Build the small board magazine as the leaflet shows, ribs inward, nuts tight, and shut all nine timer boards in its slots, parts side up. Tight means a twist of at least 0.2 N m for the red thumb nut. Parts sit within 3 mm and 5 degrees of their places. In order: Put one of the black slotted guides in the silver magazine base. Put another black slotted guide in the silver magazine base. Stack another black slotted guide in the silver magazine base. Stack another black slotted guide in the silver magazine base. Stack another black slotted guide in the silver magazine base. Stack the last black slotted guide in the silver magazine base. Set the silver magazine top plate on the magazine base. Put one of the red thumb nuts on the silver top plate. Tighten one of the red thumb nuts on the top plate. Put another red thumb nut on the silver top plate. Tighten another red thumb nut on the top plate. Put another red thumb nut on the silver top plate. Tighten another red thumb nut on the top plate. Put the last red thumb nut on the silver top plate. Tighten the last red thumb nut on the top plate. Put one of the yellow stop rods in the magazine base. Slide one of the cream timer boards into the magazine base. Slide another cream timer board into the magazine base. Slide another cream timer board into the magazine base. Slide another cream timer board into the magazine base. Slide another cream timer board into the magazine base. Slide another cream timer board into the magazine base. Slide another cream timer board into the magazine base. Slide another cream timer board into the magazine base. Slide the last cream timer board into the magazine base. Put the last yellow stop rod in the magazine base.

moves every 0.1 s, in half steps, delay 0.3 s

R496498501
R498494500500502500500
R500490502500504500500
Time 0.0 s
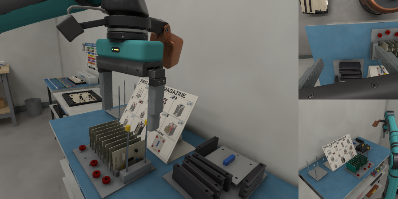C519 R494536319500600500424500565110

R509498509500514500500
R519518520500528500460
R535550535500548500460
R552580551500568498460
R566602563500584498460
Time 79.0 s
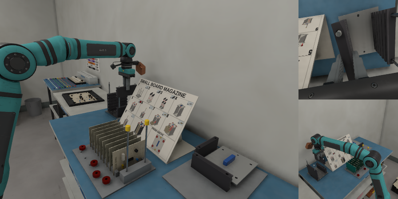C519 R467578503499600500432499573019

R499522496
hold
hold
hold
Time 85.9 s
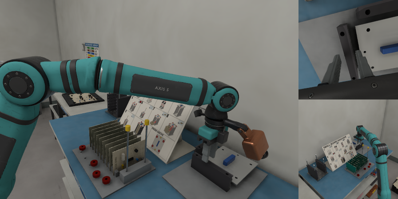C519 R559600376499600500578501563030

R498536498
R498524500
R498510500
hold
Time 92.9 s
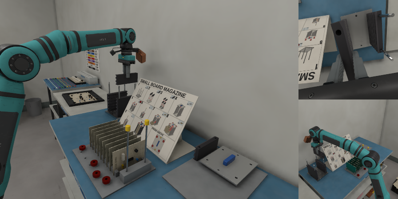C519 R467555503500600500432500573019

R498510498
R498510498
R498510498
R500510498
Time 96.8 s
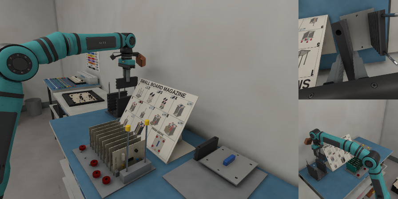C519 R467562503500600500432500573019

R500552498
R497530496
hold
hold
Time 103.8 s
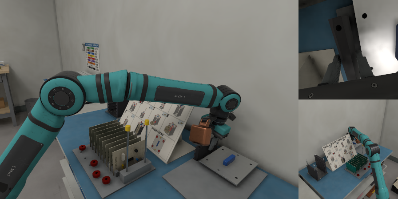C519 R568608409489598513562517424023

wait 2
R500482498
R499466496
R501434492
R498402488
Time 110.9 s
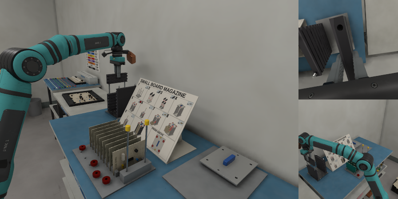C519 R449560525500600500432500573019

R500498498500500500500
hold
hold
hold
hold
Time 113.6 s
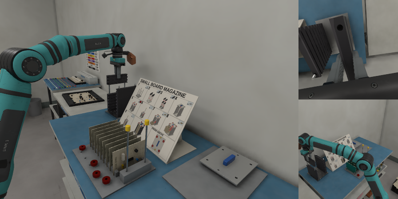C519 R449561525500600500432500573019

R500510498
R500528498
R500554498
R500570498
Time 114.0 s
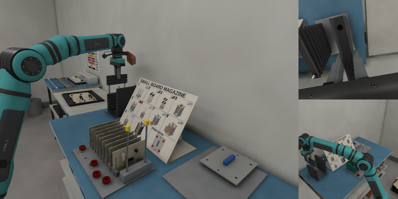C519 R449562525500600500432500573019

R500566498
R499552496
R499530496
hold
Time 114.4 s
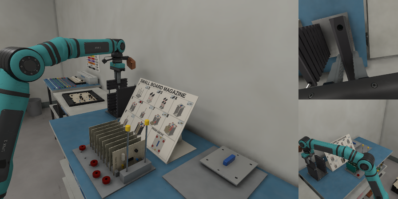C519 R449572525500600500432500573019

hold
hold
R500498498500500500514
R500498498500500500511
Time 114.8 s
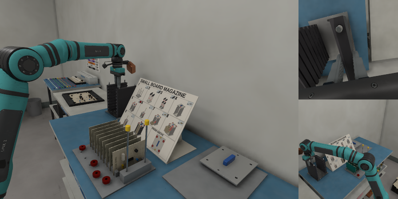C519 R449576525500600501432500573019

hold
hold
hold
hold
R500484498
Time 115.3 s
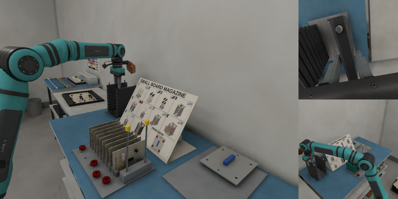C519 R449576525500600500432500573030

R500468498
R500446498
R501432496
R507438489500504500500
R515456476500512500500
R531476451500526500500
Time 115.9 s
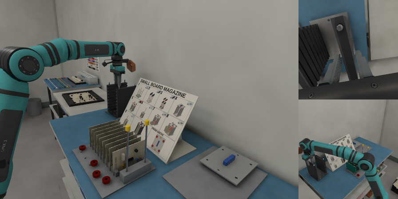C519 R449571525500600500432500573030

R550486424500538500505
R568490397500552500500
R580492381500562500500
R587492370500568500500
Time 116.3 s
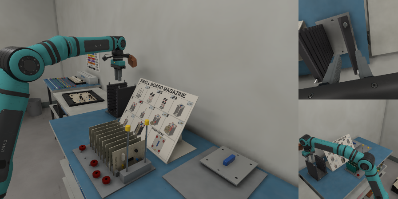C519 R452564521500600501438500579031

R588492368500568500500
R588492366500570500500
R588494366498570500500
R590492366498570500500
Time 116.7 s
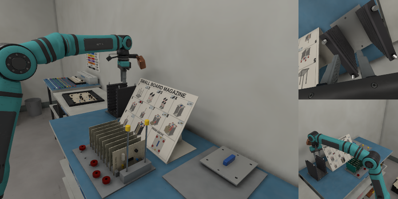C519 R465563502500600501469499595035

R590494366498570498500
R590492366498570498500
R588492366498570498500
R588494366498570500500
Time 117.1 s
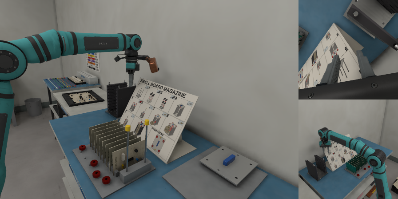C519 R480563480499600501509499600035

R590494368498570500500
R590494368498570498500
R590492368498570498500
R588492366498570498500
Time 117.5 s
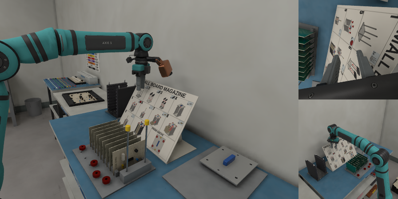C519 R495562458499600501548499588035

R588494366498570500500
R590496368498570500500
R593498372498570500500
R600502379498572498500
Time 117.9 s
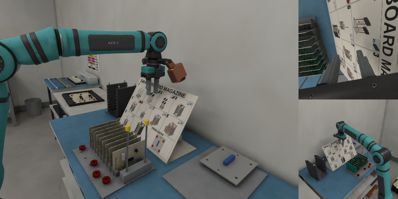C519 R510561437500600501579500562035

R607508384498574498500
R617518396498576498500
R624528408498576500500
R630538423498576500500
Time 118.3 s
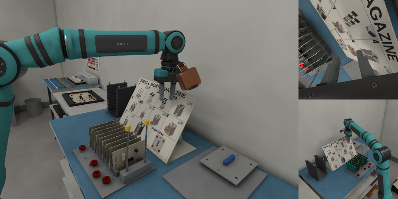C519 R526561416500600501597500525035

R634546436498574500500
R638552450498574500500
R638558460500572500500
R635568469500568498500
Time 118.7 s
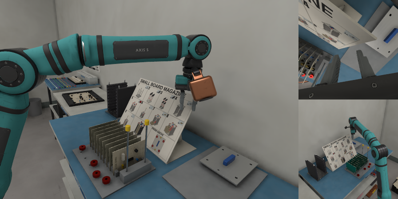C519 R547566401500600501598501482035

R628578474500564498500
R612594478500556498500
R594610480500546500500
R565614487500532500500
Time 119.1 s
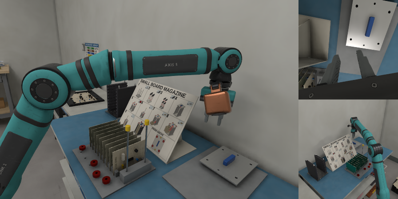C519 R570576395500600500583501444035

R541606492500520500500
R520582495500512498500
R508556497
R500532498
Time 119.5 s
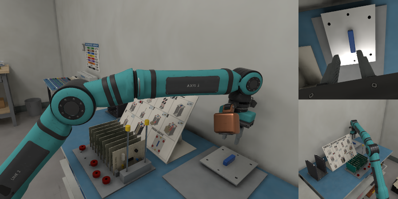C519 R585595392499600500566501425035

hold
hold
hold
hold
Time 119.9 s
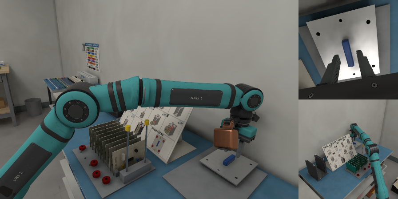C519 R587604391500600500563500422035

hold
hold
R496496503
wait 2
R496496501
hold
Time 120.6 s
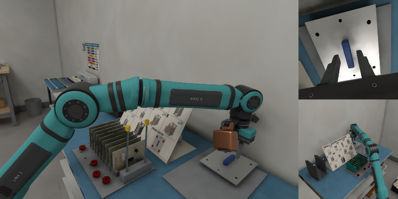C519 R587605391500600500563500422035

hold
R496510499
R498524498
R498534498
R498536500
R498524500
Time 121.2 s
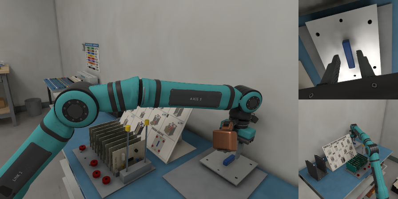C519 R587606391500600500563500422035

R496512501
hold
hold
hold
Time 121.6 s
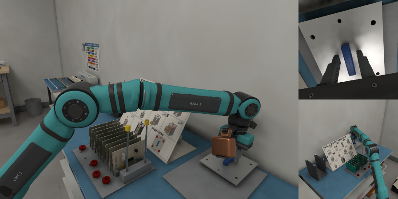C519 R587612392500600500563500422035

R498496498500500500471
hold
hold
hold
hold
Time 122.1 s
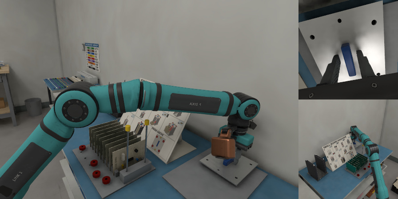C519 R587612391500600500563500422017

hold
R498482500
R496464501
R494430503
R490398503
R487366506500498500500
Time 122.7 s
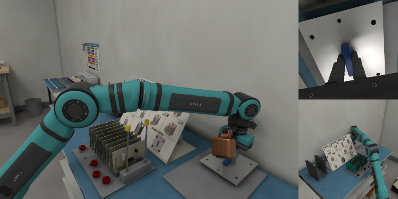C519 R587610391500600500563500422016

R483348508500494500500
R480338513500484500500
R474336516500470498500
R469338521502456498500
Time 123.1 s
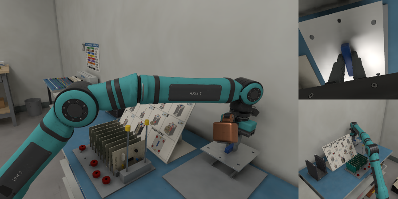C519 R586592392500600500564500423016

R462340528502442498500
R447350542502432498500
R431366556500424498500
R412390577500422498500
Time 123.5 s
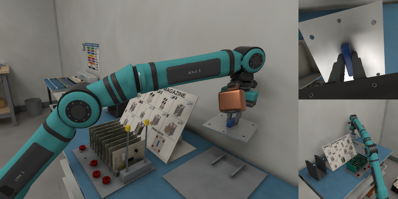C519 R581565395500600500579500439016

R400414593500424498500
R392434604500426498500
R388446609500426498500
R387452611502428498500
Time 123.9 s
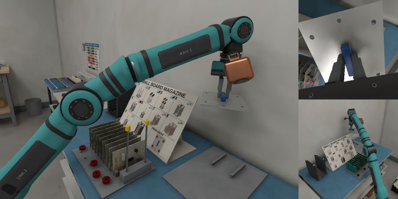C519 R569546407501600501598499479016

R387454611502428498500
R385456611500428498500
R385456611500426498500
R385456611500426498500
